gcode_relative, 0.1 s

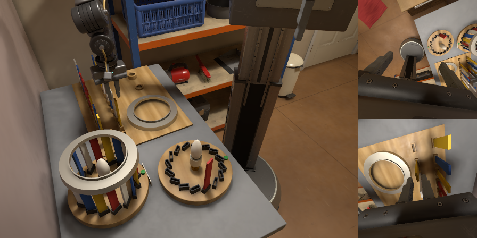R 247 -559 184, 0 0 -100, 57 -82 0, 20. L 457 -1 546, 0 0 -100, 0 -100 0, 110. Base. Camera 954 -221 759, -72 -10 -68, -14 99 0

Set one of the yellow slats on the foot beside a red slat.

T1 G91 G1 X-0.1 Y-0.1 Z-4.6 A0.0 B0.0 C0.2 S20.0
